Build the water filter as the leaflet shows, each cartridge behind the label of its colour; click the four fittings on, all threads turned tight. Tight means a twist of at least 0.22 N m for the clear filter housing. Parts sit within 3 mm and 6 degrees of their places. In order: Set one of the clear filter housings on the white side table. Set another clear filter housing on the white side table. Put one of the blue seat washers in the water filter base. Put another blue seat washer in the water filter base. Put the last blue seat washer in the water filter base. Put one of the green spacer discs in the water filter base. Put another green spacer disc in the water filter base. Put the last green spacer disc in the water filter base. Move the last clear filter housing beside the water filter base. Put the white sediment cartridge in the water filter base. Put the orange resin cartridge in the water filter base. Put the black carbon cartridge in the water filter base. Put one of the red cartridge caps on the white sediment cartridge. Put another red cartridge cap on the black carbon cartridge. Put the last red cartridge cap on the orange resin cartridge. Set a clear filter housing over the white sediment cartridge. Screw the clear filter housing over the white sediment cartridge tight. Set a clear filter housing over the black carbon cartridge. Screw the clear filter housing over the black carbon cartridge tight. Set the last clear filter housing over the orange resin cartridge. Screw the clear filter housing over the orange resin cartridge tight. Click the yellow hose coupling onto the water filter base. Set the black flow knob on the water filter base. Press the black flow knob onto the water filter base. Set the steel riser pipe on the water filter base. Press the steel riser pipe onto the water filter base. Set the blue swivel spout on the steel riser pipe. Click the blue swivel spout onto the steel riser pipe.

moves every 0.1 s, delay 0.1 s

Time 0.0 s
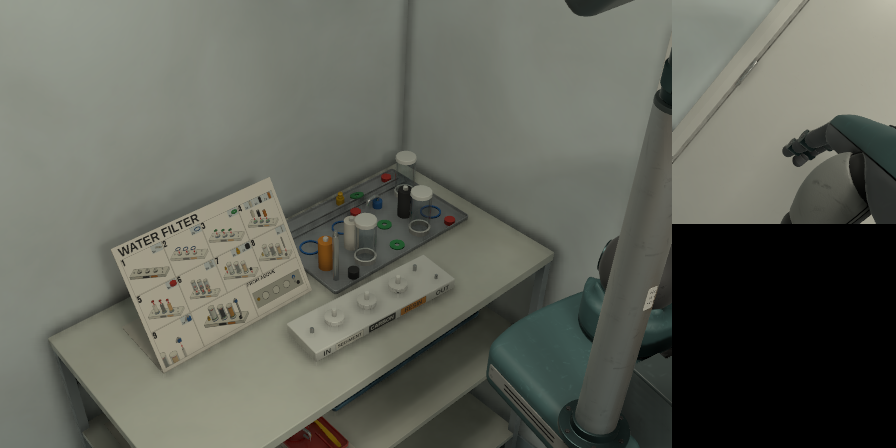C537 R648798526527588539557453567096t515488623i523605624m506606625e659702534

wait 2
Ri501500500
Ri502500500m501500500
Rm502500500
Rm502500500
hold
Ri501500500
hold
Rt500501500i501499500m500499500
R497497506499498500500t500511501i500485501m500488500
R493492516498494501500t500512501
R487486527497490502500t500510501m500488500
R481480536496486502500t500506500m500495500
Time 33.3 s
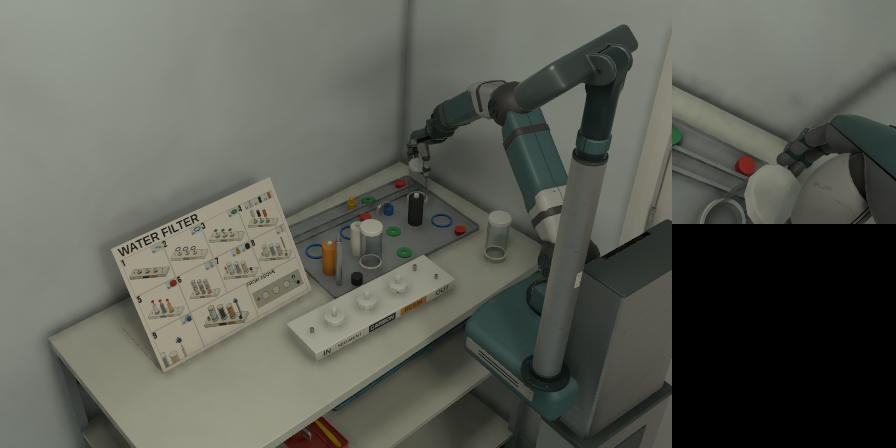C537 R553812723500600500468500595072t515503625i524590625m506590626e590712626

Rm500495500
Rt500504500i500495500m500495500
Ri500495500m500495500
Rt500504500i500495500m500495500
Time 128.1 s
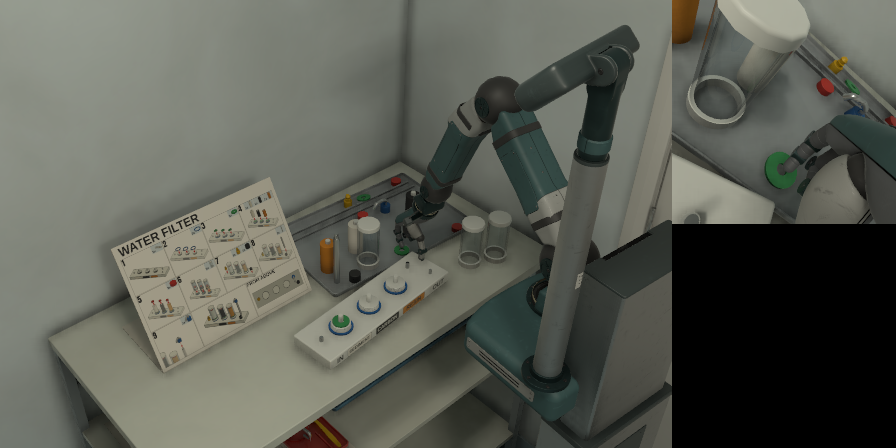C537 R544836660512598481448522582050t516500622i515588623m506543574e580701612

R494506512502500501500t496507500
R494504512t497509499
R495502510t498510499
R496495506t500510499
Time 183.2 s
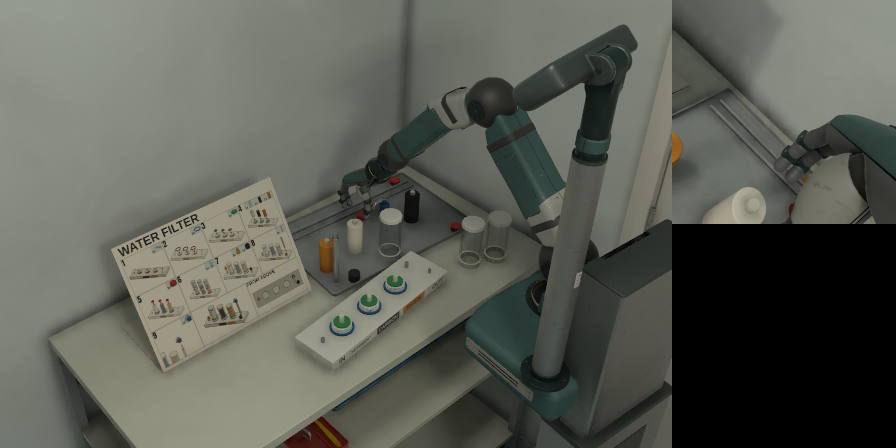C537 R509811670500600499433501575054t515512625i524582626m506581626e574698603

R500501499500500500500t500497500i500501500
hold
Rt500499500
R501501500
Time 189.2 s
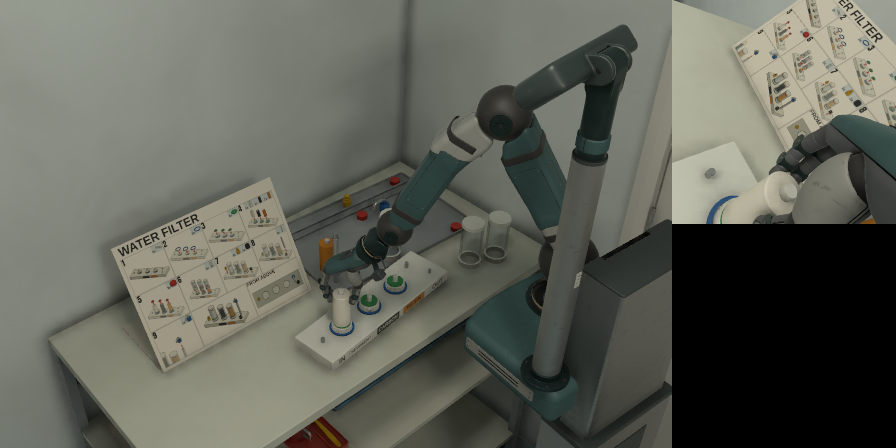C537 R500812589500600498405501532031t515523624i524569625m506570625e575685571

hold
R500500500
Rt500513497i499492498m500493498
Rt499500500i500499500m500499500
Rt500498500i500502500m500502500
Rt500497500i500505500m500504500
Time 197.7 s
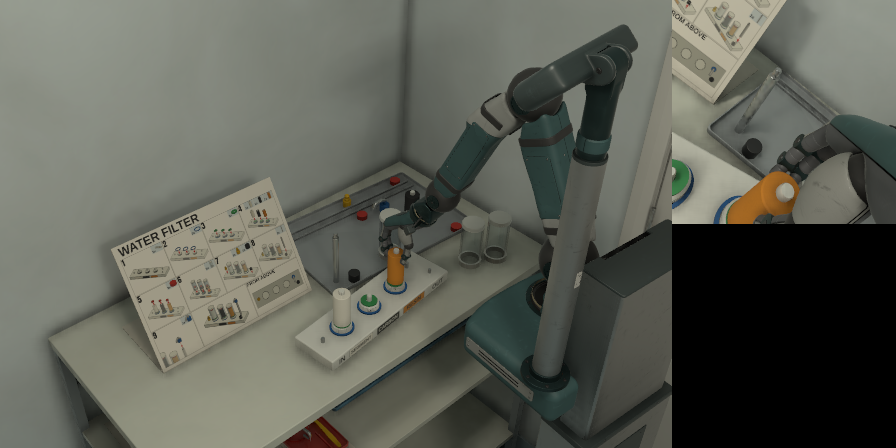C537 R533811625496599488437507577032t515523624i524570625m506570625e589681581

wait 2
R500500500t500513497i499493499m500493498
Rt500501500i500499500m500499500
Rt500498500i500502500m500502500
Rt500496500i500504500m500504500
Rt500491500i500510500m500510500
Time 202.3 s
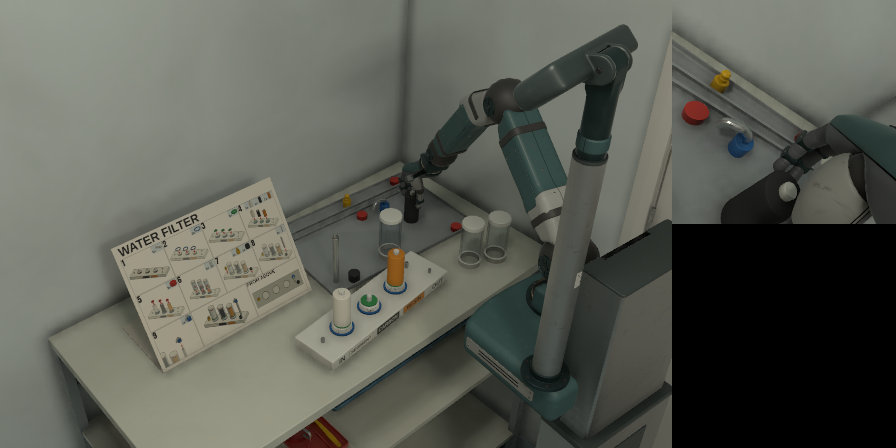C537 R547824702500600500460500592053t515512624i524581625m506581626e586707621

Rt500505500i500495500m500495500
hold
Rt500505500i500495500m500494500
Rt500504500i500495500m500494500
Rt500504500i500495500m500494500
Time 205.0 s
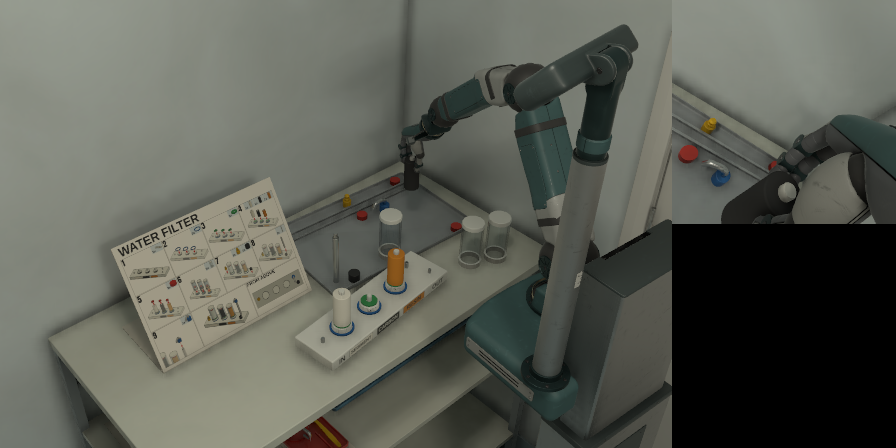C537 R545791694500600501457499590032t515522624i524570625m506569625e592691604

R483491448500492500500
R482496446500491500500
R482497445499491500500
R481497445499491500500
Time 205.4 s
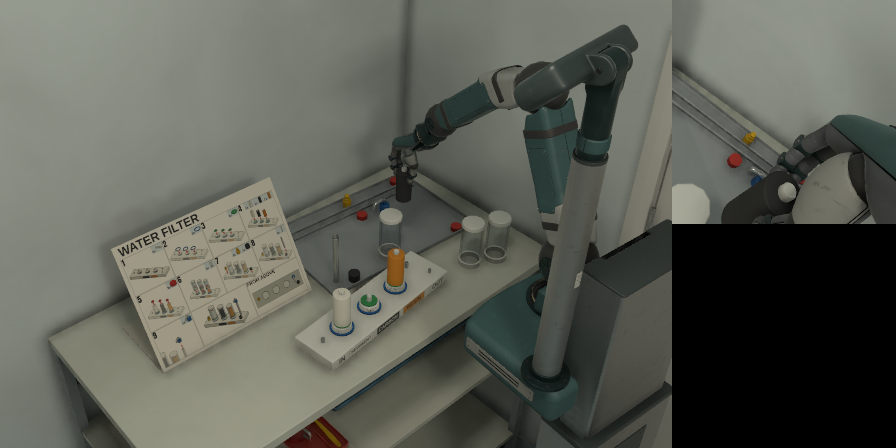C537 R538787672500600501447499585032t515522624i524570625m506569625e594683590

R481497445499490500500
R481497445499489500500
R481497444499488500500
R480497444499488500500
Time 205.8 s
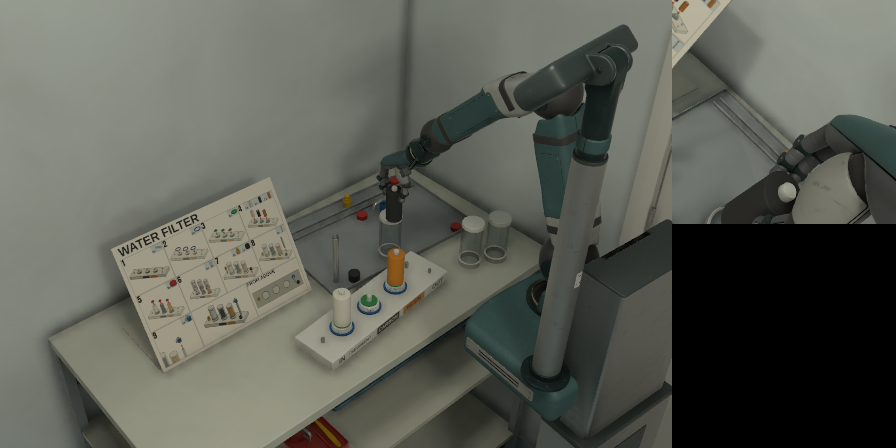C537 R531785649500600501435500576032t515522624i524570625m506569625e597679578

R480497444499488500500
R480497444499487500500
R481498444500486500500
R481507446500487500500
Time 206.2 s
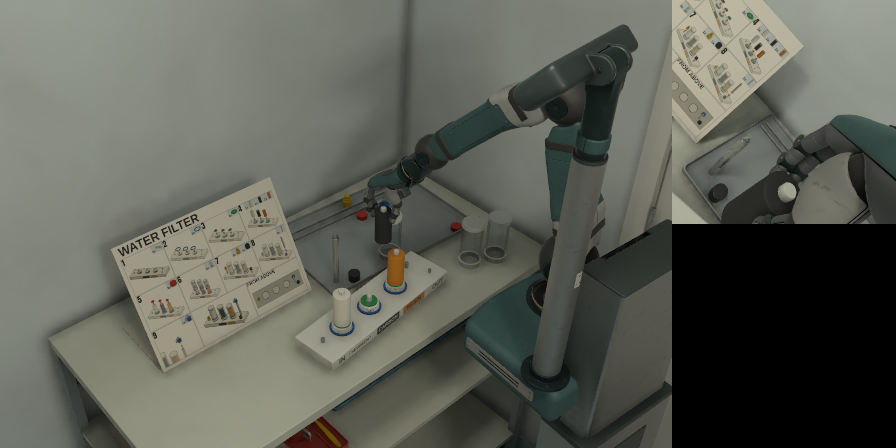C537 R524784627500600500422500562032t515522624i524570625m506569625e602677569

R482518450499488500500
R486534462499491500500
R490545475499494500500
R494543487
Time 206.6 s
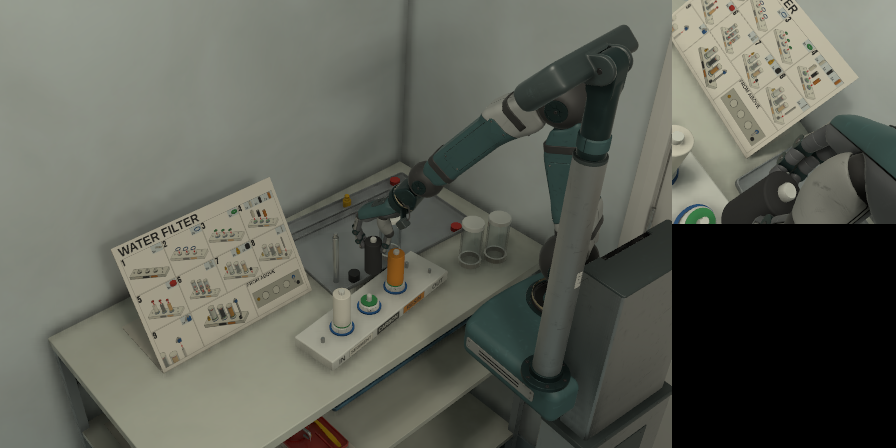C537 R518794609500600500413500549032t515522624i524570625m506569625e599677568

R497534494500499501500
R499519497
hold
hold
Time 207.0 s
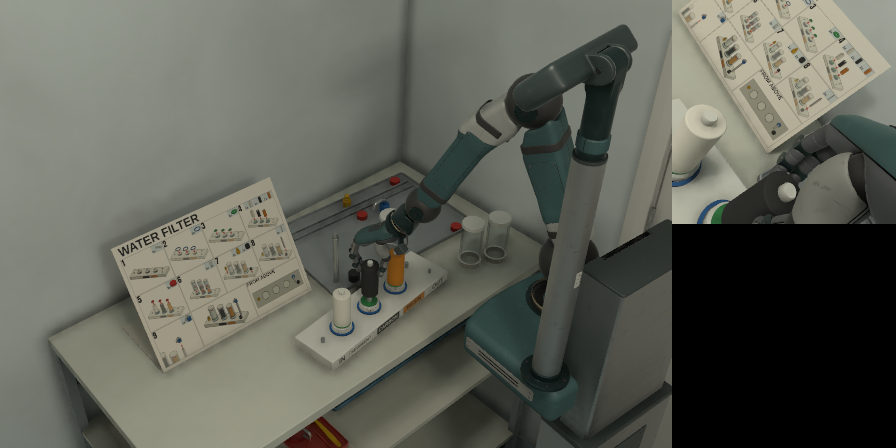C537 R517806607500600500412500548032t515522624i524569625m506569625e587680573

hold
R500503501498502500500
R500506501497504500500
R500508501
R500509501
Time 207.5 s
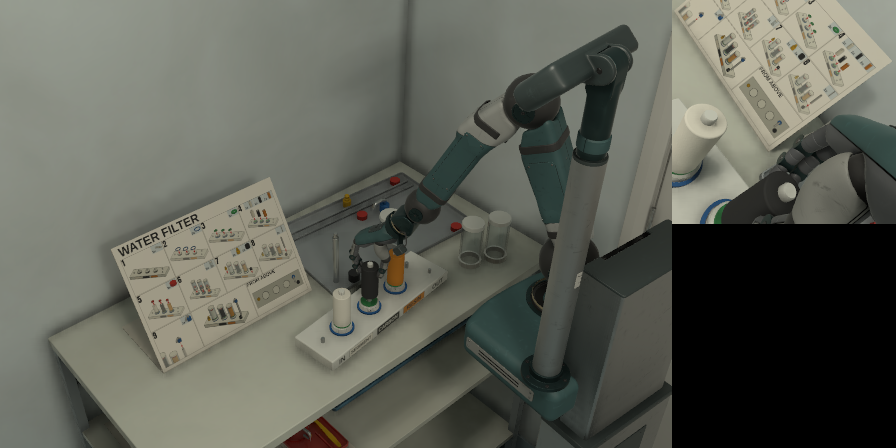C537 R517807607500600498414501550032t515522624i524569625m506569625e586681574

R500510500t502526492m499488496
R500510500
R500506500
hold
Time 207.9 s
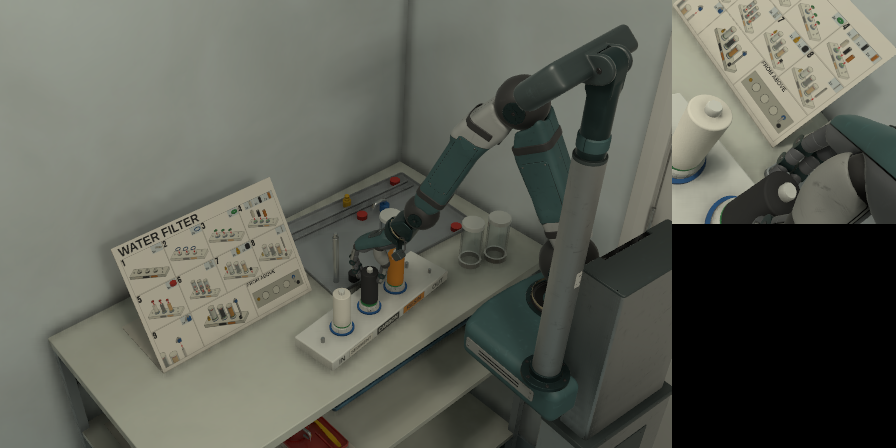C537 R517812607499600497414501551032t515522624i524570625m506569625e582682576

hold
Rt502520495i499490497m500490497
Rt500507499i500496499m500497499
Rt500499500i500501500m500501500
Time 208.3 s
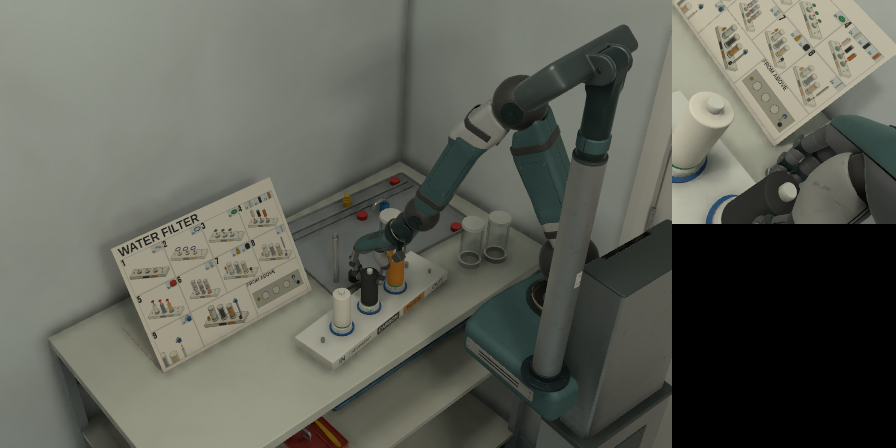C537 R517812607499600497414501551032t515522624i524570625m506569625e582683577

Rt500497500i500503500m500503500
Rt500496500i500505500m500505500
Rt500490500i500512500m500512500
Rt500492500i500509500m501510500
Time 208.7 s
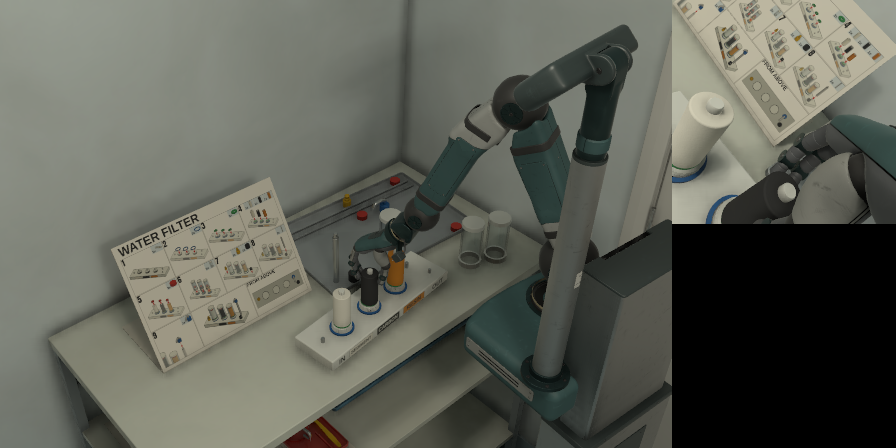C537 R517812607499600497414501551040t515518624i524574625m506573625e582683576

Rt500495500m501506500
Ri500501500
hold
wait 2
R500488500t500506500i500495500m500495500
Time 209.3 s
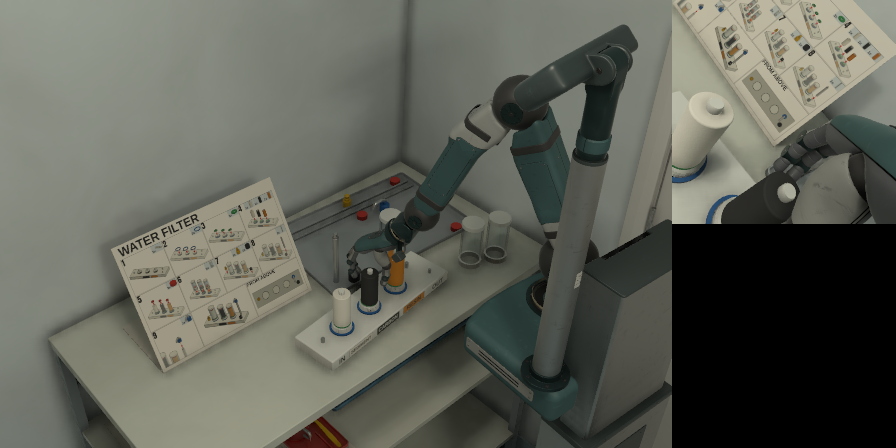C537 R517812607499600497414501551055t515512624i524582625m507582625e582683576

R500475501
R500462504500501500500i500495500m500495500
R499457510500502500500t501500500i500499500m500499500
R495464524500505500500t501507499i499496499m500496499
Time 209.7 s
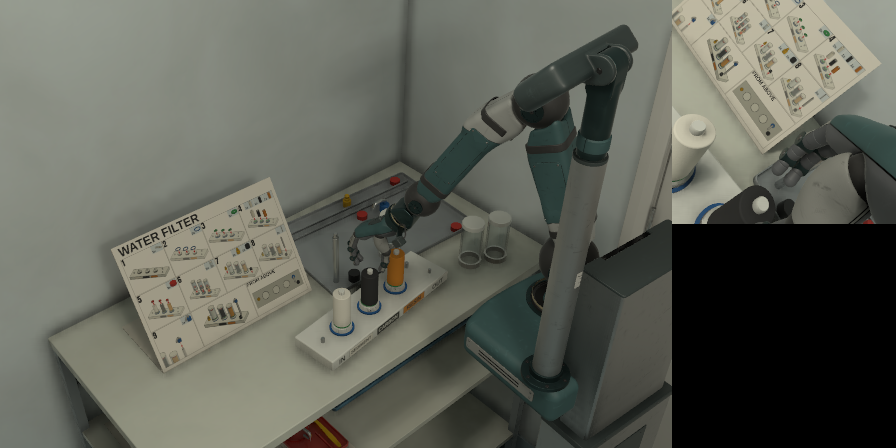C537 R517800608499600497414501552044t515517624i524577625m506576625e590679572

R491477538500507500500t500502500i500498500m500498500
R489495547500508500500t500509499i499495500m500495499
R489509550500508500500t500499500i500501500m500500501
R490516551501507500500i500501500m500501500
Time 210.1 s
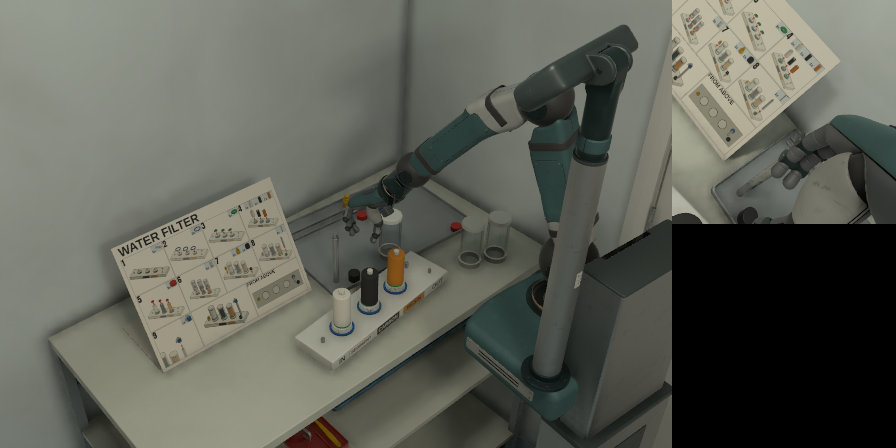C537 R513793624499600497420501560035t515522624i523573625m506573625e592679573

R490517552501507500500i501501500
R491517551501506500500
R492518551501506500500
R493518551501506500500
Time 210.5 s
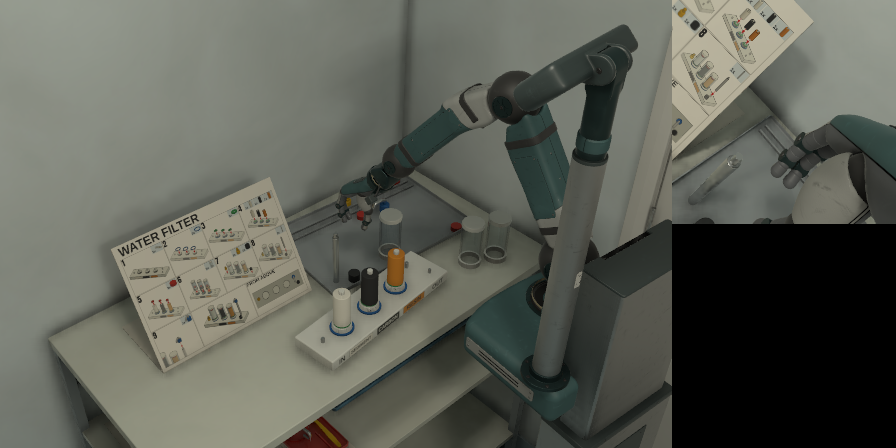C537 R508800645500600498426501567040t515519624i524574625m506575625e582685586

R494518552501506500500
R497518552501506500500
R499518552501506501500
R502517551502506501500
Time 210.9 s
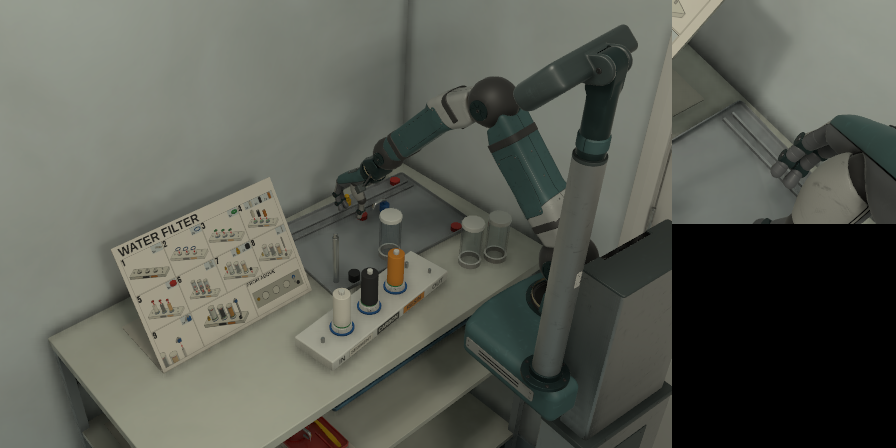C537 R506807667500600498432502574040t515519624i524574625m506575625e574695599

R505518551501506500500
R511518550501506500500
R515519549501507500500
R517521546501506500500
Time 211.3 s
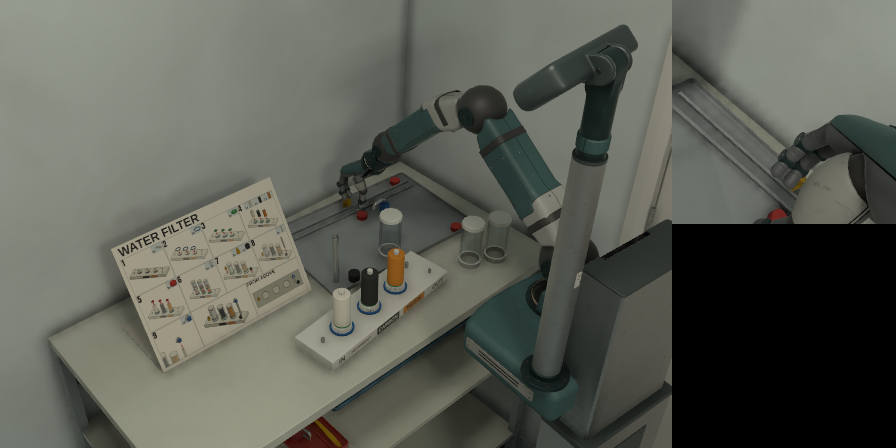C537 R508815688500600499439501580040t515519624i524574625m506575625e572706611

R516525541501505500500
R511526528501504500500
R507524515
R504515506
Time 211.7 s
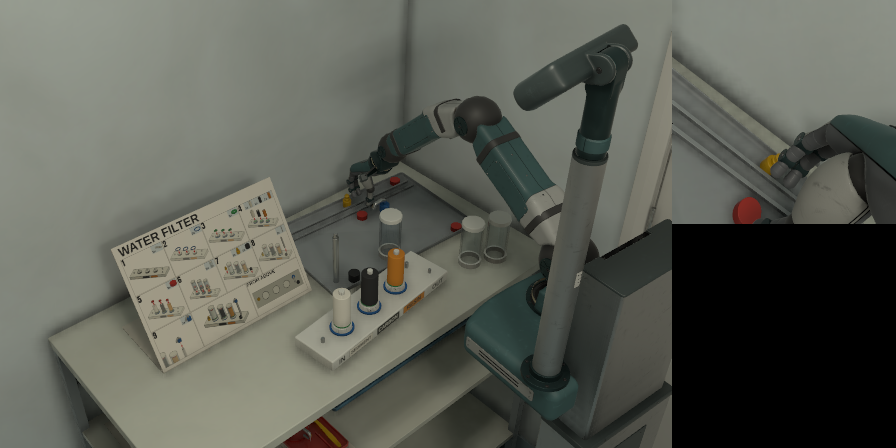C537 R514825702500600499445501584040t515519624i524574625m506575625e572718621

hold
hold
hold
R499507500
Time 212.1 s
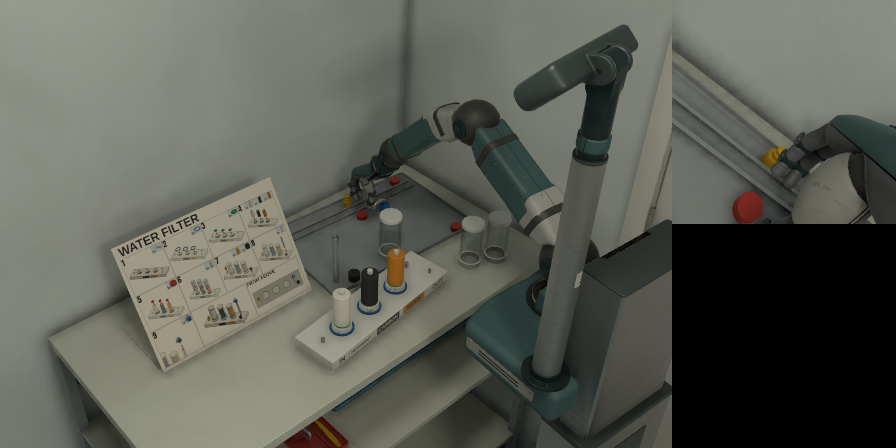C537 R514827703500600500445500584040t515519624i524574625m506575625e571721623

R499514500
R499516500
R500515500
R500514500
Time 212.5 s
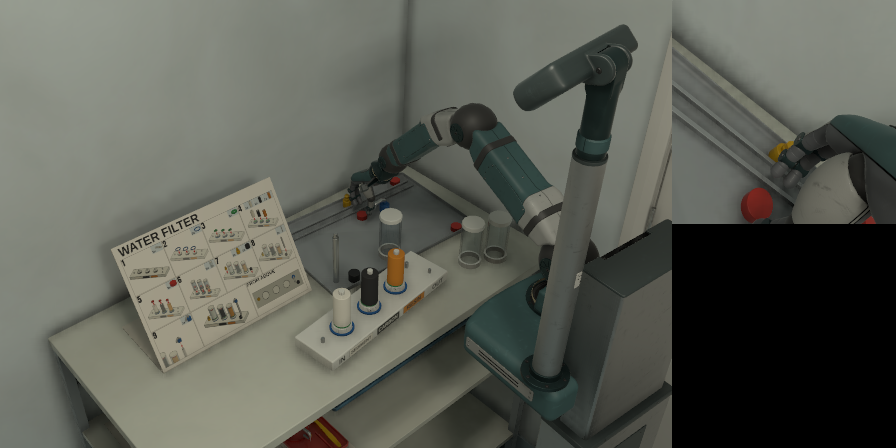C537 R514833703500600500445501584040t515519624i524574625m506575625e571723624

R501514499
R501509498
R502504496
R503503495
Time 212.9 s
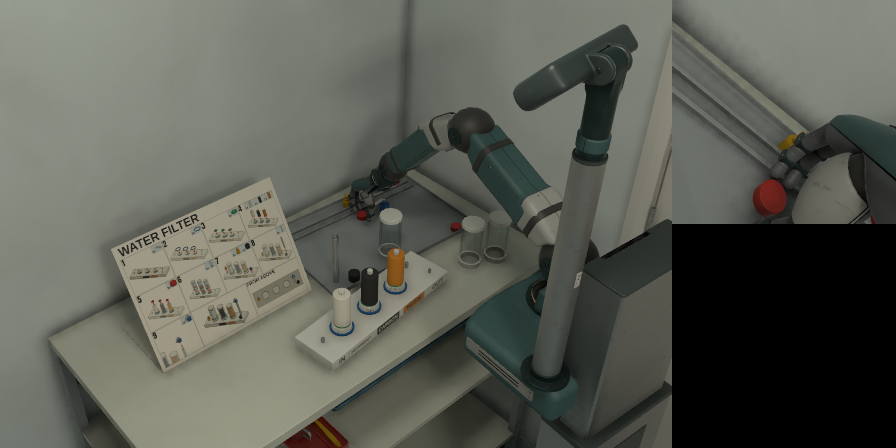C537 R514837703500600500445500584040t515519624i524574625m506575625e570727625

R503504496
R503504497
R503502497
R503500495
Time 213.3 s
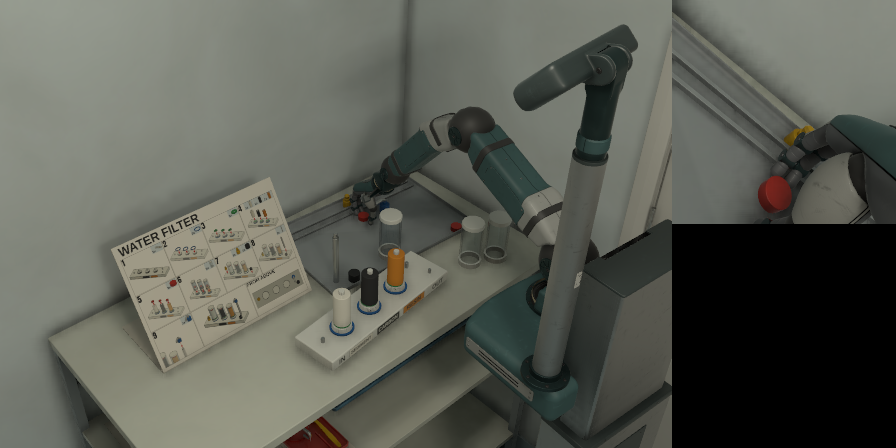C537 R516839701500600500445500584040t515519624i524574625m506575625e570726625

R503500494
R502500496
hold
R499500502
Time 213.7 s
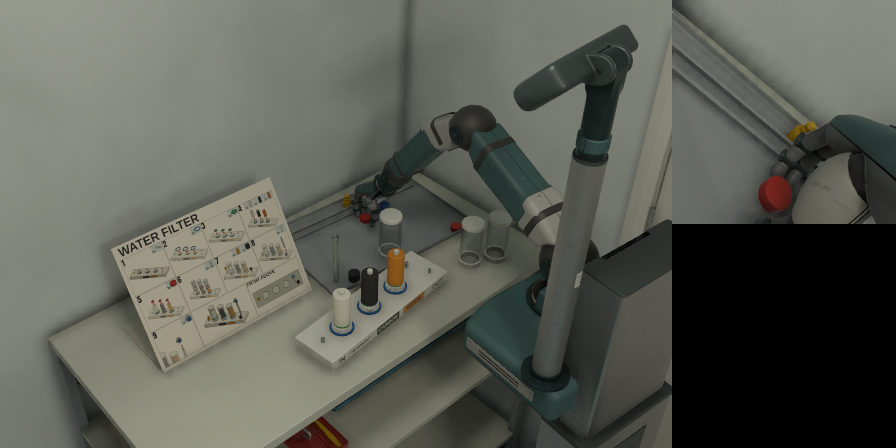C537 R517839699500600500445500584040t515519624i524574625m506575625e570725625

R498500504
R498500504
hold
hold
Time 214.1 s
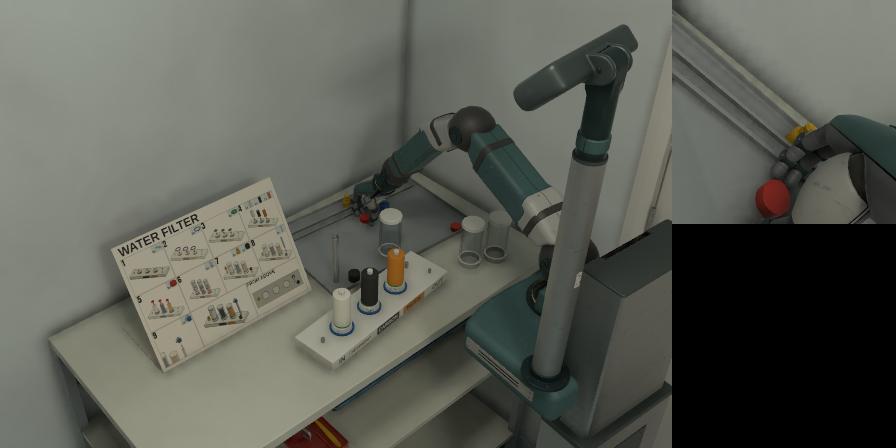C537 R516839700500600500445500584040t515519624i524574625m506575625e570726625

hold
Rt500505500i500495500m500495500
hold
Ri500495500
Rt500504500i500495500m500495500
Ri500495500m500495500
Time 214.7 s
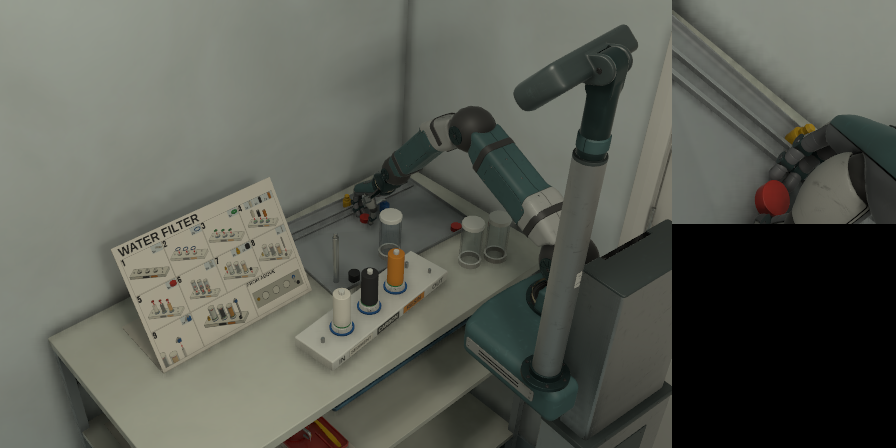C537 R516839700500600500445500584031t516524624i524569625m506570625e570726625

Rt500503500i500495500m500495500
Rt499499500i499495500m500495500
Rt500501500i499499500m500499500
Rt500506499i499499499m500499499
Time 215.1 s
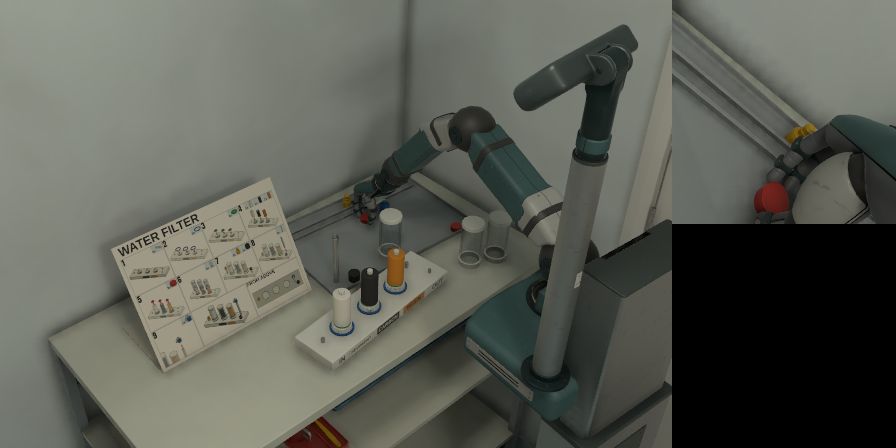C537 R516839700500600500445500584025t515525624i524565626m506565625e570726625

Rt501511498i500498499m500498499
Rt501512497i500496498m500497498
Ri499494499m500495499
Rm500494498
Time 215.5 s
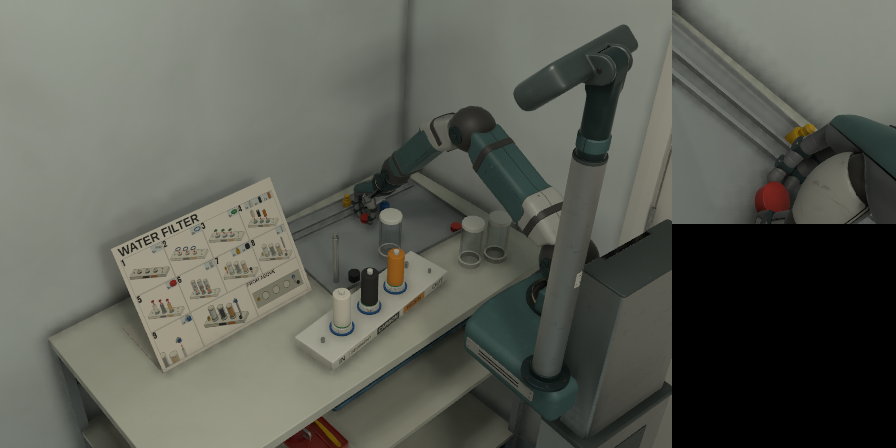C537 R516839700500600500445500584023t516527624i524565625m507566625e570726625

Rt500509498
hold
R500493499
R500481498
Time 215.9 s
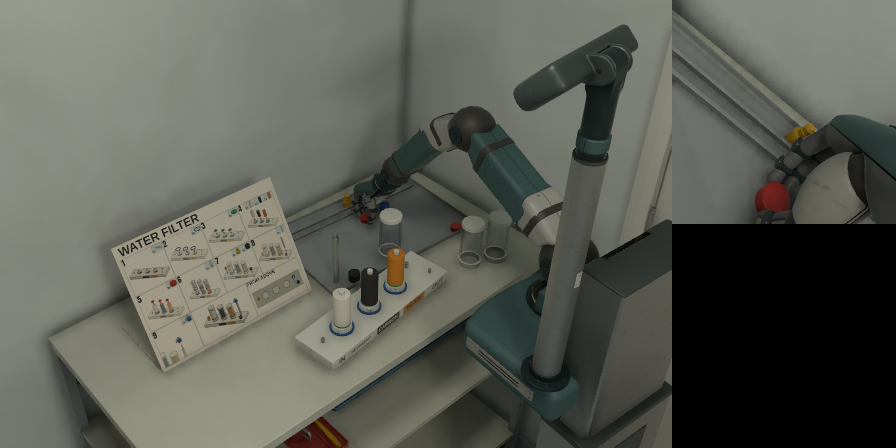C537 R516839700500600500445500584023t515526624i524564626m507565625e570726625

R499468493
R498459484500498500500
R497457473500497500500
R495462462500496500500
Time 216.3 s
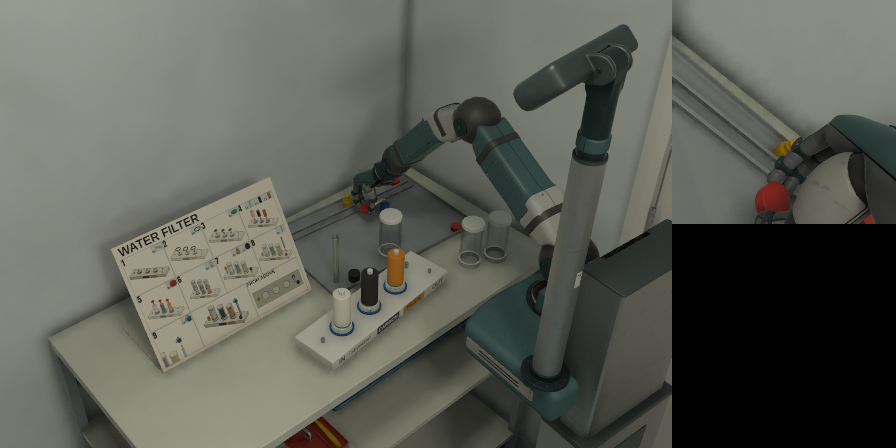C537 R515827697500600500444500583023t515526624i524564625m507565625e572716620

R494470454500494500500
R493477450500493500500
R492481448499493500500
R492482446499493499500
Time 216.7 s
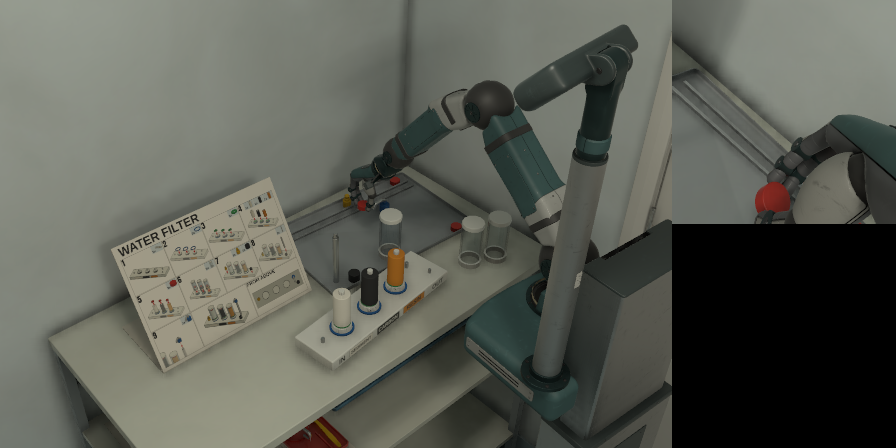C537 R513813679499600501438499578023t515526624i524564625m507565625e575701608

R492482446499492499500
R492482446499492500500
R492482447500491500500
R492482447500491500500
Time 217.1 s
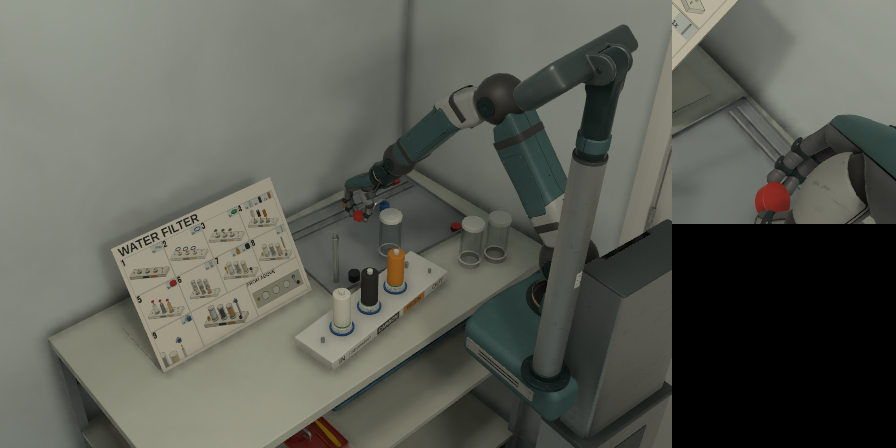C537 R510806657500600500430499571023t515526624i524564625m507565625e578691595

R491481446499490500500
R491481446499490499500
R492482446499490499500
R491482445499489500500
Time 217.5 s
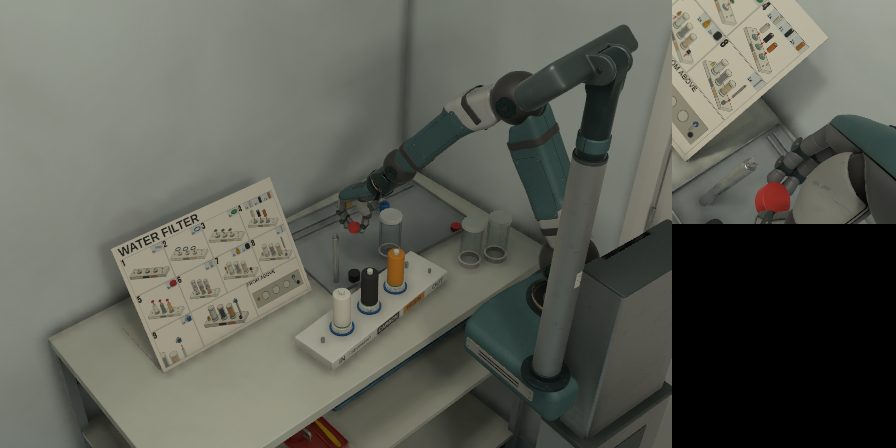C537 R508798635500600501420499560023t515526624i524564625m507565625e583684582

R491481445499489500500
R491481445499488500500
R491484444499488500500
R491488443499487500500
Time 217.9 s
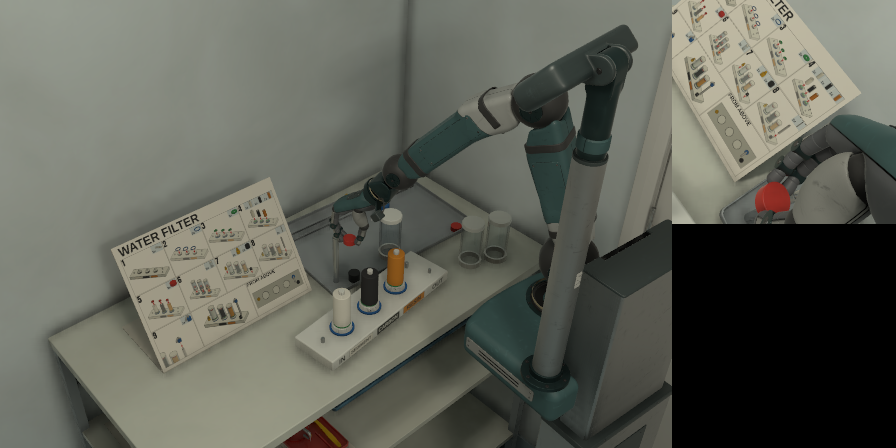C537 R505790613500600501412499547023t515526624i524564625m507565625e590679572

R492502449499488500500
R493523458499490500500
R494535471499494500500
R496535485499497500500
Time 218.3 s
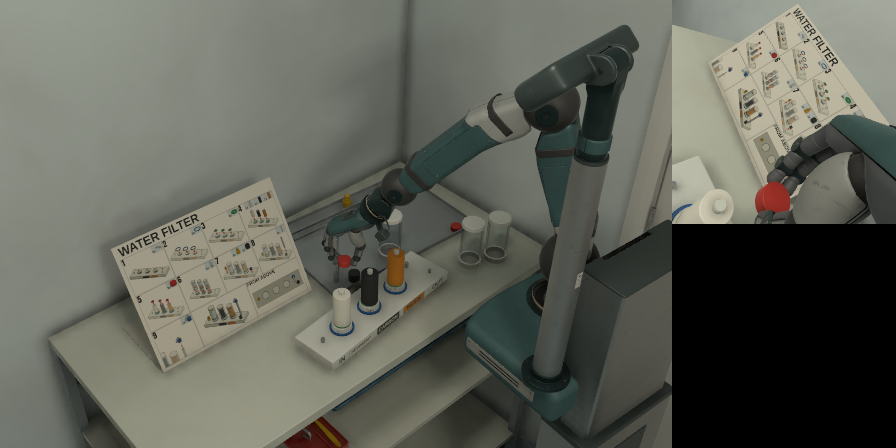C537 R502791593500600501405500532023t515526624i524564625m507565625e591678567

R499525493
R500512498
hold
hold
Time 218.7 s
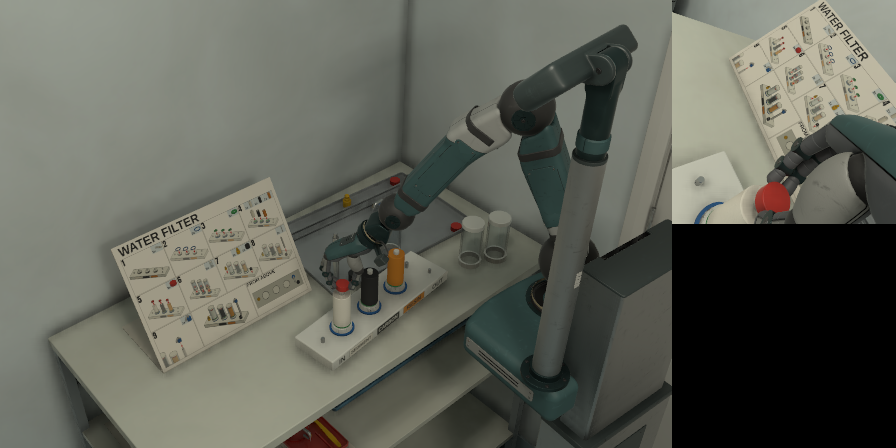C537 R501802589500600500404500529023t515526624i524564625m507565625e583681569

R499502500499501498500
R498506500498501497500
R498509500498501498500
R499509500t502510498i500495499
